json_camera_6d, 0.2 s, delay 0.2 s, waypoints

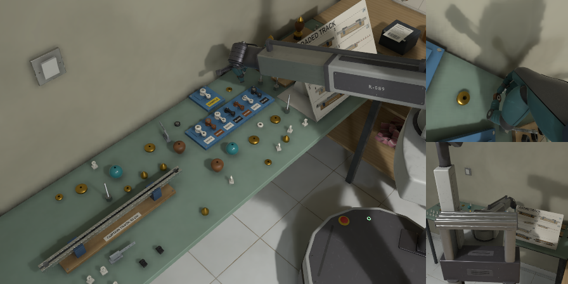R 106 -254 1806, 28 59 76, -24 -72 65, 3, tips 18 32 104, 18 64 105, 7 34 80, -8 30 73, -17 31 65. Base. Camera 1203, 0 -67 -74
{"arm": {"position": [0.106, -0.254, 1.806], "rotation": [-0.931, 0.360, 0.061, -0.236, -0.721, 0.651], "gripper": 0.003, "thumb": [0.018, 0.032, 0.104], "index": [0.018, 0.064, 0.105], "middle": [0.007, 0.034, 0.080], "ring": [-0.008, 0.030, 0.073], "little": [-0.017, 0.031, 0.065]}, "base": [0.000, 0.000, 0.000]}

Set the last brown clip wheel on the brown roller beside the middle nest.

{"arm": {"position": [0.097, -0.215, 1.750], "rotation": [-0.931, 0.361, 0.058, -0.238, -0.719, 0.653], "gripper": 0.000, "thumb": [0.017, 0.034, 0.103], "index": [0.018, 0.063, 0.104], "middle": [0.007, 0.034, 0.080], "ring": [-0.008, 0.031, 0.072], "little": [-0.016, 0.031, 0.066]}, "base": [0.000, -0.001, 0.000]}
